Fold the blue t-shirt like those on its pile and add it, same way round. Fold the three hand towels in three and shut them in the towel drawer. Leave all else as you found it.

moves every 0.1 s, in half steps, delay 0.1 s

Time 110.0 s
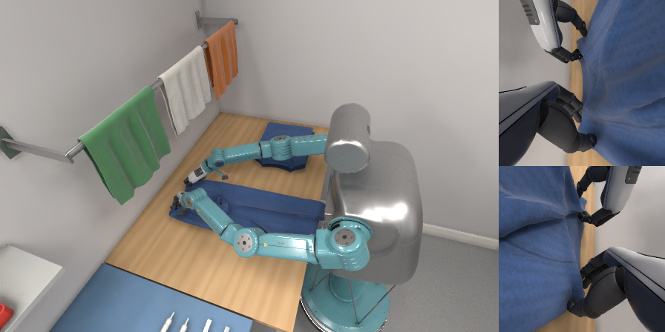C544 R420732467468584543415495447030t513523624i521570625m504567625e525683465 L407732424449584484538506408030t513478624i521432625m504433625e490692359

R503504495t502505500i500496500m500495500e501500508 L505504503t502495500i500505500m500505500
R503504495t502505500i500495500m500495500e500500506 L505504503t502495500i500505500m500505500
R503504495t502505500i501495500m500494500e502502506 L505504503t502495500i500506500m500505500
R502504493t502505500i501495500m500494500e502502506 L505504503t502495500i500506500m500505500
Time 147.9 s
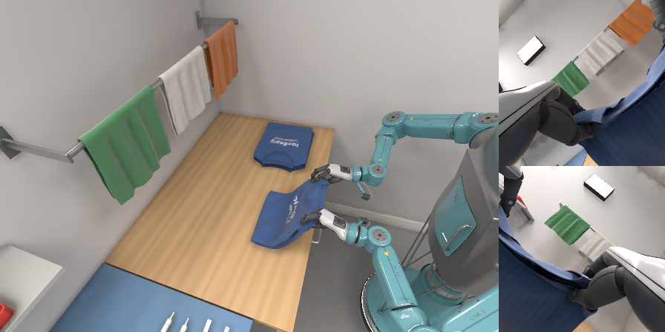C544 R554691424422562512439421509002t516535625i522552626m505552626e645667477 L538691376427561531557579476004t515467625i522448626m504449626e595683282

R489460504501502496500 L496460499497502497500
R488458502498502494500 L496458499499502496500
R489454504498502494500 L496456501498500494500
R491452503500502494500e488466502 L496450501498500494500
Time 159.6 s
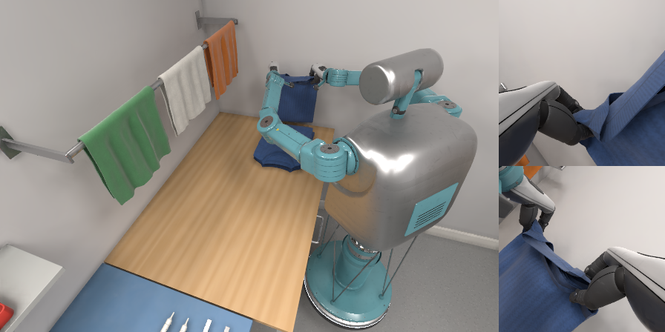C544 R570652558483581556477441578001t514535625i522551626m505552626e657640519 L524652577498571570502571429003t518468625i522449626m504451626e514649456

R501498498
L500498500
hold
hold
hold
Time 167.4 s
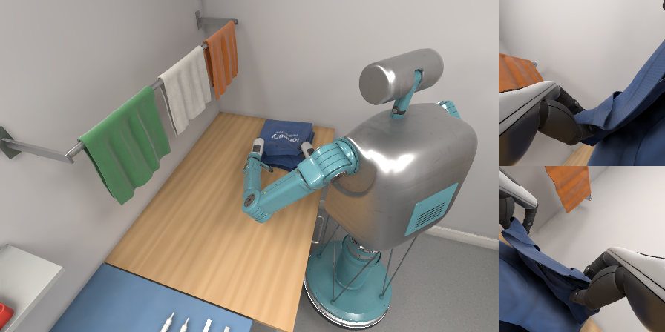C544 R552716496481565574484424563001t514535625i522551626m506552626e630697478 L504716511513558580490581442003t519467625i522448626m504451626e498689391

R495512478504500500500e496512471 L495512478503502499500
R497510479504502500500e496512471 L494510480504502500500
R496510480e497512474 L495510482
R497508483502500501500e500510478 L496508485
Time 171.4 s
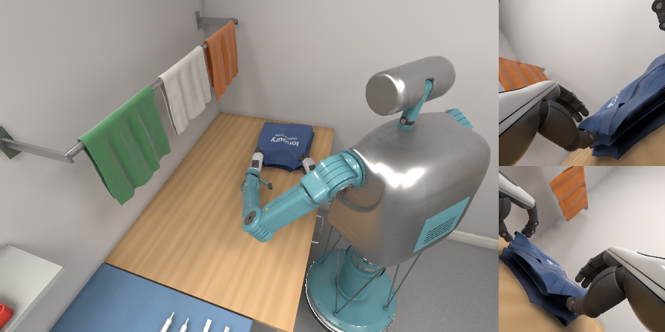C544 R551719470482562577486421560029t515525624i521569625m504569625e632703445 L503719485515556581490583445028t515475624i521431626m504432625e498688367

L500500500 B469514499
B484507500
L498502504500500500500
L500502504
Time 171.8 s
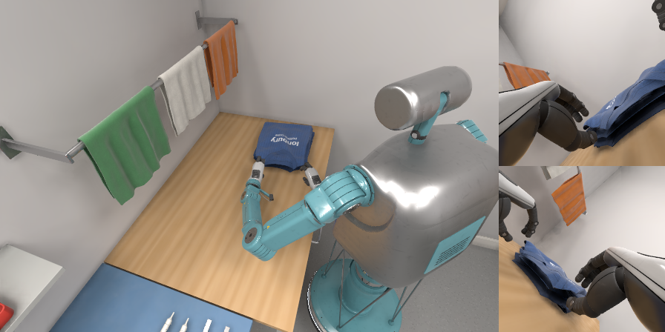C544 R551719460482561577486421560029t515525624i521569625m504569625e632703435 L503719475515556581490583445028t515475624i521431626m504432625e499688357

hold
hold
hold
hold
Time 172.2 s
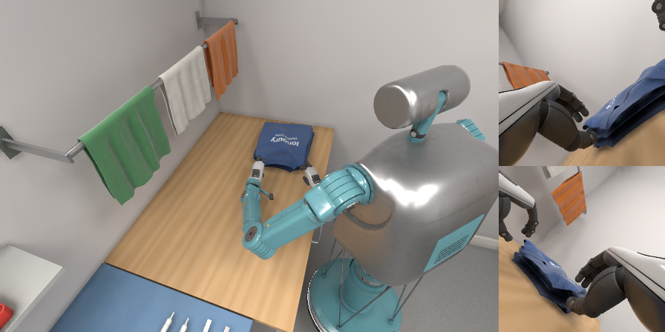C544 R551719461482562577486421560029t515525624i521569625m504569625e632703436 L503719476515556581490583445028t515475624i521431626m504432625e499688358

B500500501
B500502507
B498504517
B497507528
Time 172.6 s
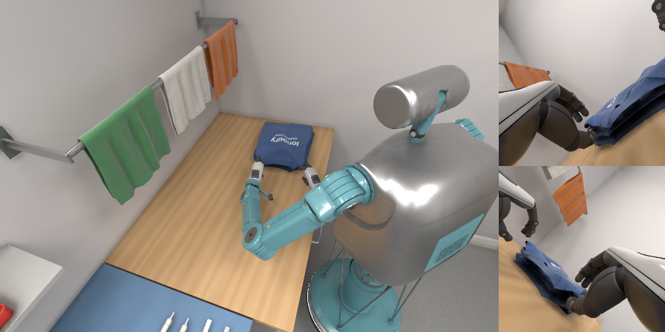C544 R549719459480562576484421560029t515525624i521569625m504569625e630703436 L500719473513556582491583445028t515475624i521431626m504432625e498688355

B496510538
B496512548
B495513557
B494515564
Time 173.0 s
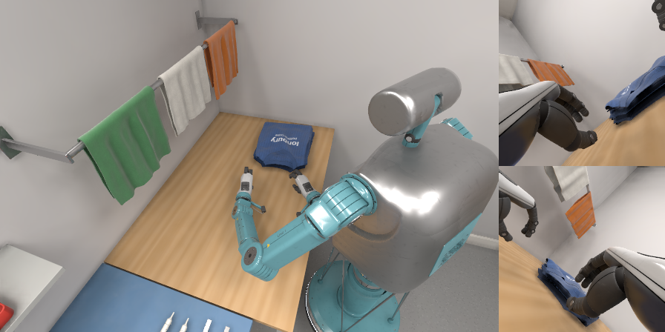C544 R533719444469562572476421557029t515525624i521569625m504569625e617703433 L483719451501556583499583444028t515475624i521431626m504432625e499688334

B493517569
B492518573
B492518575
B493518576
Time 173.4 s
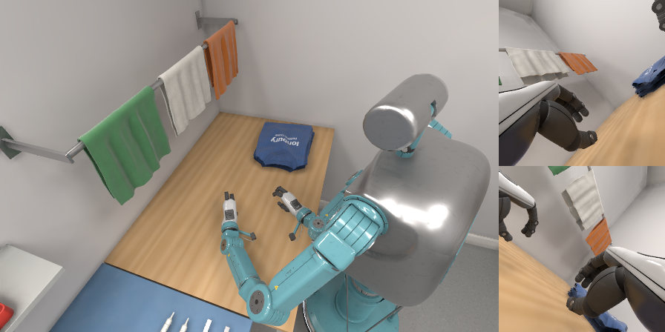C544 R514719417454562564464421550029t515525624i521569625m504569625e598703425 L464719412483556581512583445028t515475624i521431626m504432625e505688302

B493518575
B493517572
B493516568
B494515563
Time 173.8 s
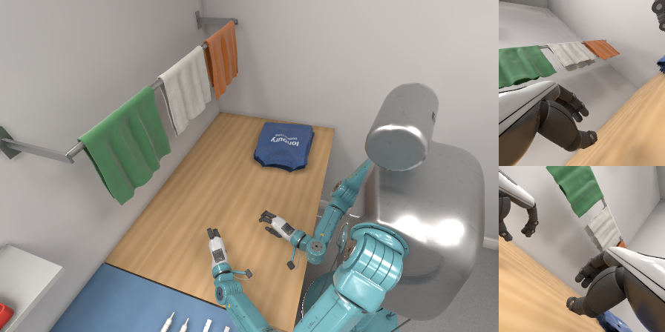C544 R501719387441562552453421540029t515525624i521569625m504569625e581703413 L453719370465556575524583449028t515475624i521431626m504432625e518688272

B495513555
B496511546
B496509537
B497507527
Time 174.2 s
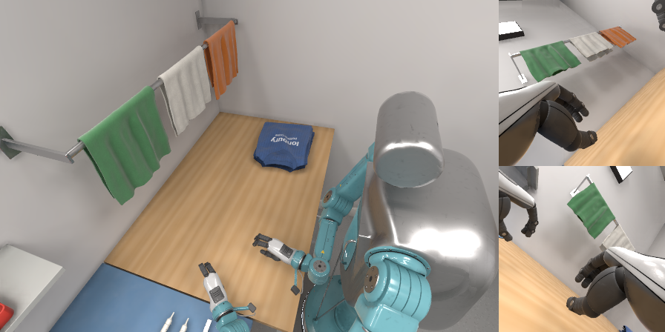C544 R497719367434562543448421534029t515525624i521569625m504569625e574703405 L452719344455556570530583453028t515475624i521431626m504432625e528688258

B499504515
hold
hold
hold
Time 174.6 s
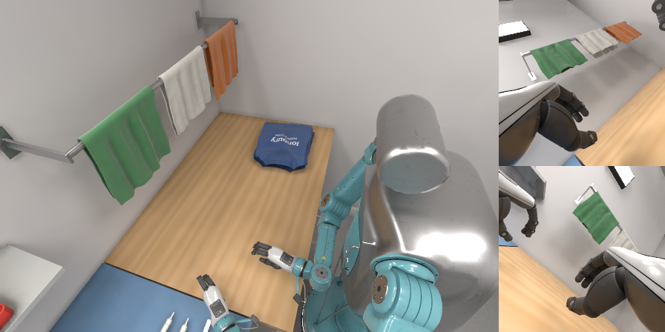C544 R496719361433562540447421532029t515525624i521569625m504569625e571703401 L452719337452556568532583454028t515475624i521431626m504432625e533688252

hold
hold
hold
E500496
E500476
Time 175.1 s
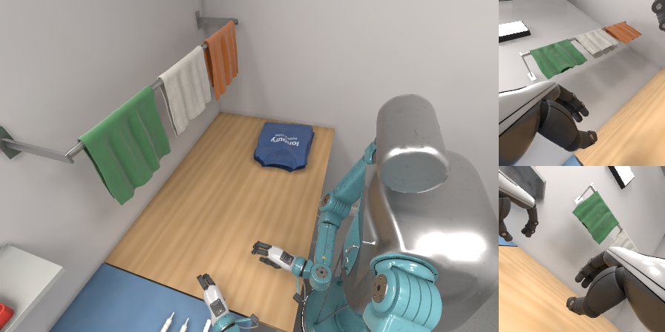C544 R496719361432562540447421532029t515525624i521569625m504569625e571703401 L452719337452556568532583454028t515475624i521431626m504432625e533688252

E500445
E500413
E500393
E500391
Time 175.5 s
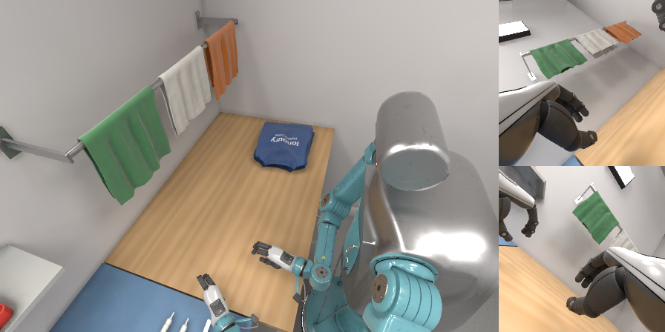C544 R496719361432562540447421532029t515525624i521569625m504569625e571703401 L452719337452556568532583454028t515475624i521431626m504432625e533688252

E500409
E500441
hold
hold
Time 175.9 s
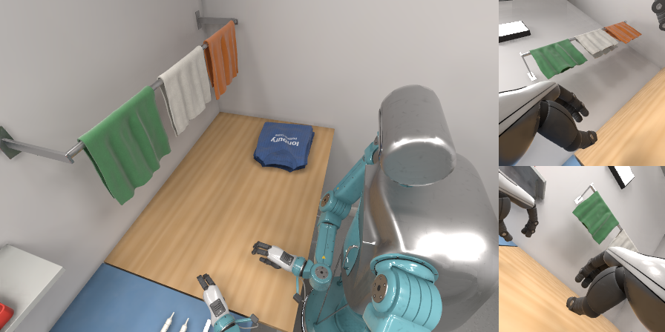C544 R496719361432562540447421532029t515525624i521569625m504569625e571703401 L452719337452556568532583454028t515475624i521431626m504432625e533688252

hold
hold
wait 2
R498492507501498502500t500497500i500503500m500503500 L501494504503498501500t500502500i500498500m500497500
R494486515501496504500t500491500i500509500m500509500 L503486508504494505500t500508500i500492500m500492500
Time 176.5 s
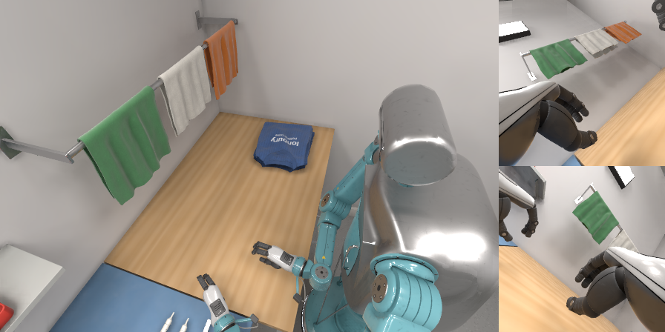C544 R496719361432562540447421531029t515525624i521569625m504569625e571703402 L452719337452556568532583454029t515475624i521431626m504432625e534689252

R493482522502496506500t500486500i500514500m500514500 L503480509506492504500t500513500i500487500m500487500
R489478525504494507500t500485500i500515500m500515500 L505478509506490506500t500516500i500484500m500484500
R487474525504494507500 L506476511506488506500m500489500
R486472528505494509500t500494500 L505474513509488508500
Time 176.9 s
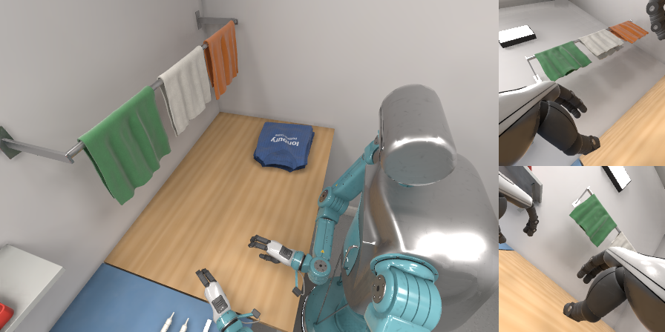C544 R494715365429558539449419528054t515513624i521582626m504582625e570703407 L452715339447552567532586459053t515486624i521419626m504419625e537692253

R486468532503492509500 L505470513509488508500
R482466536503492509500 L505466513509488508500
R479462539505492509500 L505462515510486509500
R477460539506492511500e484480552 L503460516510486509500
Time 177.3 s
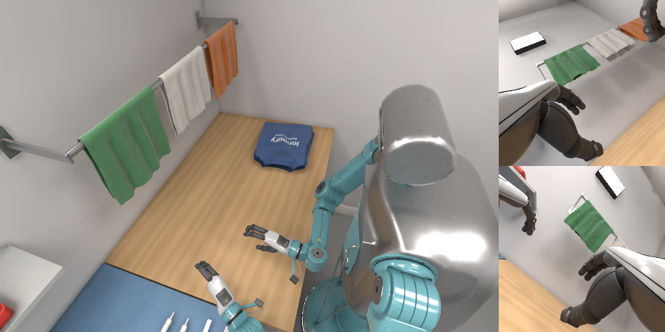C544 R490707373423552536453414522065t515507624i521587625m504587625e568701419 L453707342437544564530590468065t515493624i521413626m504414625e545700260

R476456542508492516500 L503458516511486513500
R474456543510494522500 L503456516515486518500
R473454545509496527500 L500454519515486520500
R471454546510496528500 L496454518514484523500
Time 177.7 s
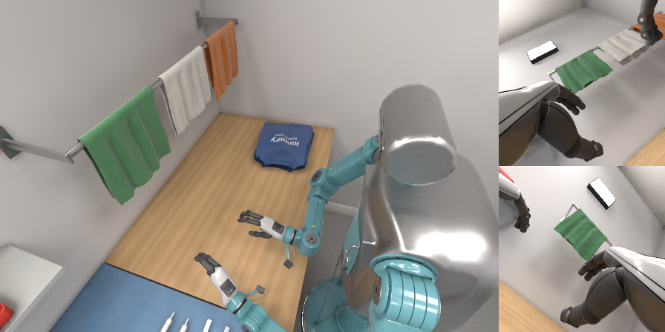C544 R486699381416541535462409516065t515507624i521587625m504587625e565697428 L453699345428532561524595478065t515493624i521413626m504414625e550705267

R467452547510496530500 L492450520515484525500
R467450547510496530500 L491450522514486523500
R465450548510496530500e481466536 L488448521514486523500
R465452546510496528500 L486450522514486523500
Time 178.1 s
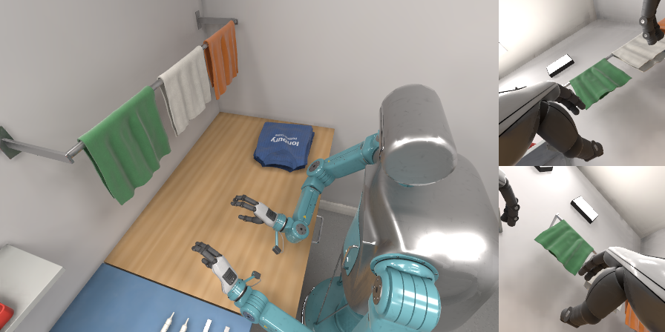C544 R478686392407516534485401507065t515507624i521587625m504587625e562690438 L451686349417511554507599492065t515493624i521413626m504414625e552710285

R464452544509496527500 L482452521513488521500
R464452544510496524500 L482452521511488520500
R466454543510496524500 L481452519511488520500
R467456541508496523500 L481454519510490518500
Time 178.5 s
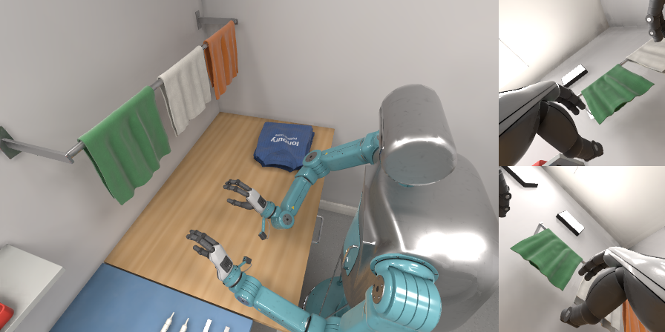C544 R471676401405498532502400500065t515507624i521587625m504587625e559685442 L448676353412494547494600500065t515493624i521413626m504414625e549710295

R468460536507496521500 L482458517510490516500
R469462534506498519500 L484462514509490514500
R474466530505498515500 L486466513508492512500
R479470524505498513500 L487470513508494510500
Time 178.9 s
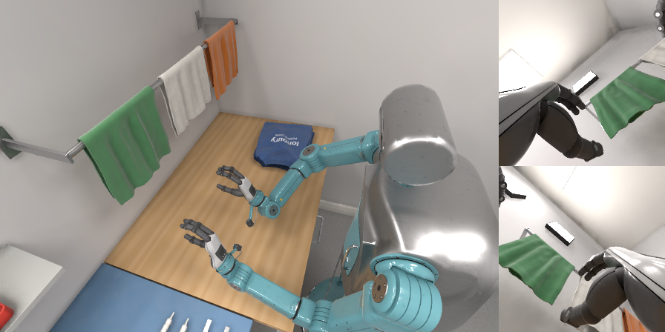C544 R463665410407479529520402494065t515507624i521587625m504587625e555679445 L443665357410479538480598507065t515493624i521413626m504414625e542707307

R486484515 L492482507504496507500e482492510
R496494506
R500500500500500500500
hold
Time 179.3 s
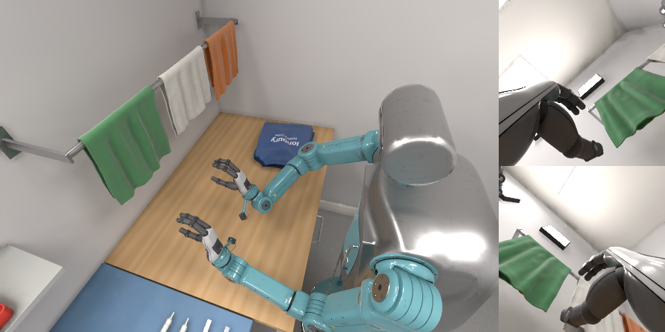C544 R461662412407475528524403492065t515507624i521587625m504587625e554678445 L442662358410474536476597510065t515493624i521413626m504414625e540706308

hold
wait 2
L500502500
L498502501
hold
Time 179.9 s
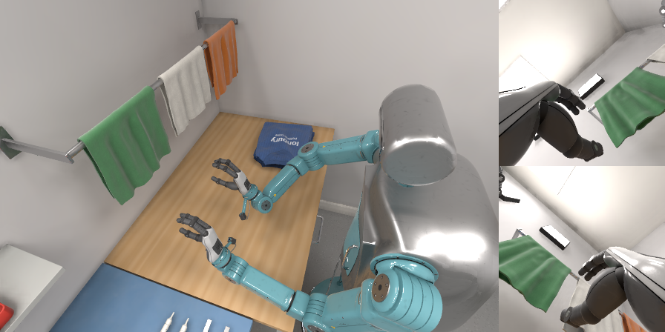C544 R461662413407474528524403492065t515507624i521587625m504587625e554678445 L442662358410474536476597510065t515493624i521413626m504414625e540706308

hold
hold
B504502499
B514506498
B525511498
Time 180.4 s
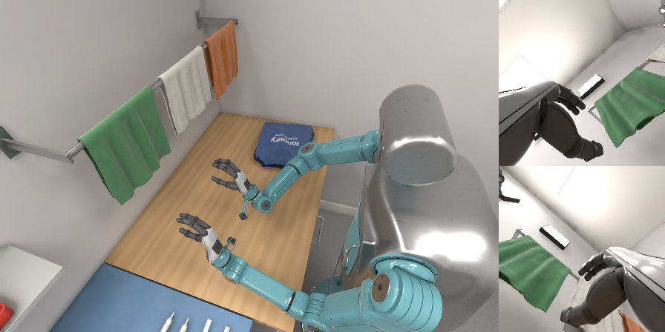C544 R460661413408474528525403492065t515507624i521587625m504587625e551678444 L441661358410474536476597510065t515493624i521413626m504414625e537706308

R494504500500500500500 B529513498
B521509498
L504498501
hold
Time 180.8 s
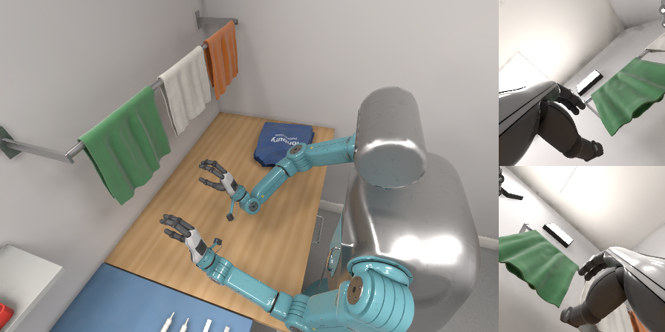C544 R448662413408475529524403492065t515507624i521587625m504587625e542678444 L428663358410474536476597510065t515493624i521413626m504414625e527706308

hold
hold
hold
hold
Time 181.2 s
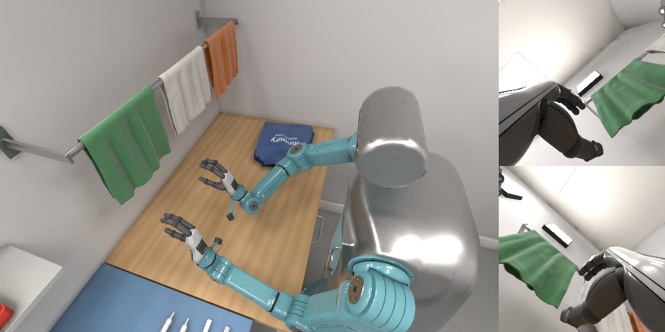C544 R449662413408474529525403492065t515507624i521587625m504587625e543678444 L430662359410474536476597510065t515493624i521413626m504414625e528706308

hold
hold
R500498500e499504504 L500498500e500508500
Re497510510 Le498516501
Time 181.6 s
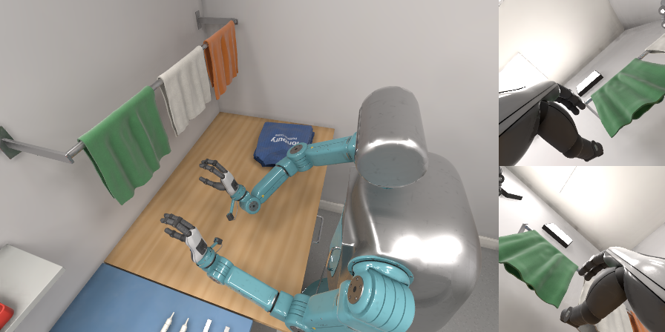C544 R450662413408474529525403492065t515507624i521587625m504587625e543678444 L430662359411474536476597510065t515493624i521413626m504414625e528707308

Re496514514 Le499524503
Re495518515 Le497528503
Re493520517 Le495532504
R500498500e492524520 Le493536505
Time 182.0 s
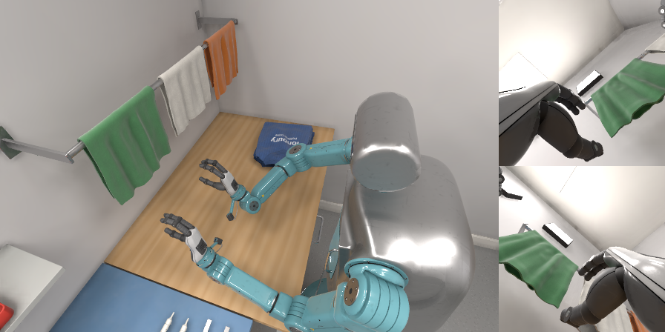C544 R450662413408474529525403492065t515507624i521587625m504587625e542682447 L430662359410474536476597510065t515493624i521413626m504414625e527713308

Re492528520 Le491540505
Re490530520 Le490542508
Re490530520 Le488542508
Re488530519 Le488542508
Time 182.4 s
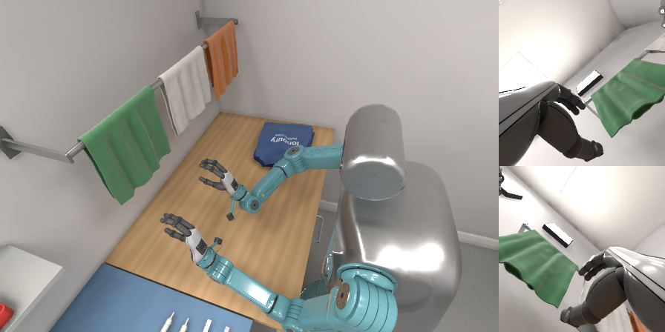C544 R450662413408474529524403492065t515507624i521587625m504587625e540688452 L430662359410474536476597510065t515493624i521413626m504414625e525722310

Re488530519 Le486542509
Re487532517 Le485542512
L493508498
L494508500499500498500
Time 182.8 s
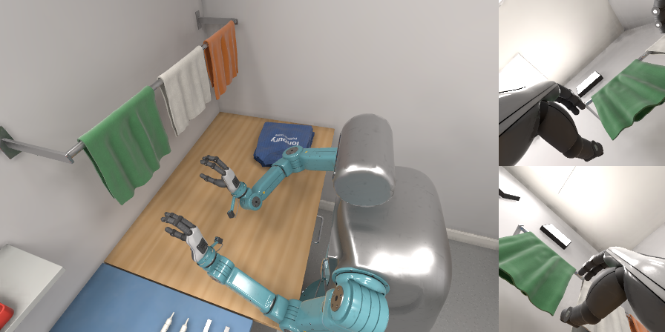C544 R451655412408472528526404492065t515507624i521587625m504587625e539690454 L431661359411474536476597510065t515493624i521413626m504414625e524725311

hold
R497500497 L497502499
hold
hold
Le493500486
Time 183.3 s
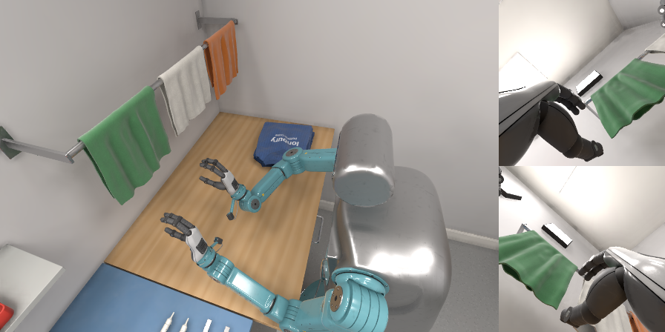C544 R450661413408474529525403492065t515507624i521587625m504587625e539691453 L430661359410475536476597509065t515493624i521413626m504414625e524725311

L496502499e483498470
L497502499
hold
hold
hold
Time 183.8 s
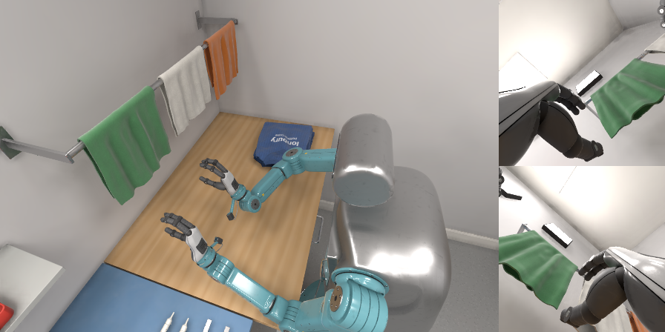C544 R450661413408474529525403492065t515507624i521587625m504587625e539691453 L430662359410475536476597509065t515493624i521413626m504414625e524725310

hold
L497502499
R499492498e515520488 L499492498500500500500e501490502
R499472498e532534470 L499474498e503472503
R504456499501500502500e539524459 L504456499e503456503
R504456501e534506458 L504456501e505450502
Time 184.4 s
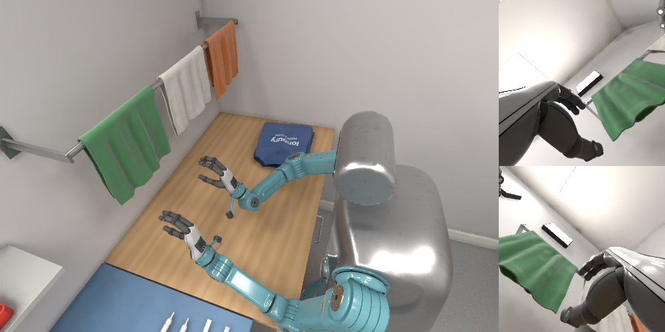C544 R450657412408474529525403492065t515507624i521587625m504587625e542695450 L430657359410474537476597510065t515493624i521413626m504414625e524723310

R498470501e527498461 L498468501e505454502
R496486501499500498500e519502468 L494486502e503470501
R496500501e510510482 Le501490502
hold
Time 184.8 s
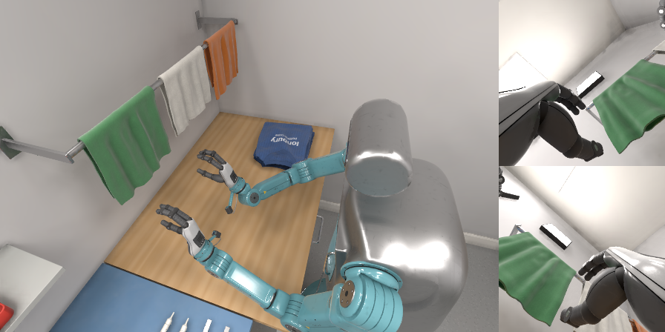C544 R450651413408474529524403492065t515507624i521587625m504587625e548696441 L430652359410474537476597509065t515493624i521413626m504414625e525713311

hold
hold
hold
Le495500491
